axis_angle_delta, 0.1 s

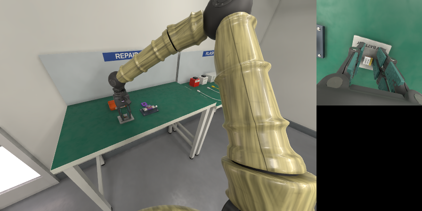R 698 -33 884, 0 -1 -100, -13 99 -1, 30. Camera 133 -33 1306, 77 -31 -55, -37 -93 0

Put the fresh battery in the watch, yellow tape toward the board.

position: 0.0 0.0 0.0; gripper: 1.5
